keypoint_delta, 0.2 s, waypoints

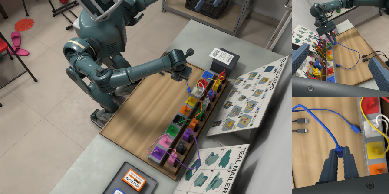R 161 929 722, 17 94 30, 88 -1 -48, 12. L 301 777 1054, -58 19 -79, -56 61 56, 110. Base. Camera 1081, 0 84 55, 100 0 0

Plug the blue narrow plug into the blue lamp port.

R502494494550489502523489505 L500500500500499500500500500 B500500500
